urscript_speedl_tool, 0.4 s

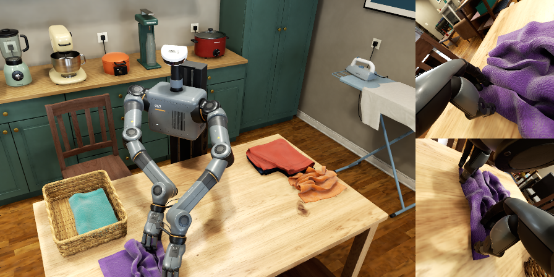R -178 1144 1006, -2 100 -1, -30 -2 -95, 39, tips 16 19 124, 26 75 125, 6 75 125, -15 75 121. L -106 1144 845, 0 100 -4, 16 4 99, 38, tips 17 -19 124, 26 -74 125, 6 -74 125, -15 -74 121. Base. Camera 1915, 2 53 85, 100 -3 0

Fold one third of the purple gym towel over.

speedl(in_tool([0.002, 0.001, 0.009, 0.00, 0.00, 0.00]), a=5) # right
rq_move(149) # right
set_thumb([0.003, -0.002, -0.003]) # right
set_index([0.000, 0.000, 0.000]) # right
set_middle([0.000, 0.000, 0.000]) # right
set_ring([0.000, 0.000, 0.000]) # right
speedl(in_tool([0.001, 0.000, 0.004, 0.00, 0.00, 0.00]), a=5) # left
rq_move(152) # left
set_thumb([0.000, 0.000, 0.000]) # left
set_index([0.000, -0.002, -0.003]) # left
set_middle([0.000, -0.003, 0.003]) # left
set_ring([0.000, 0.000, 0.000]) # left
set_base([0.000, 0.000, 0.000])
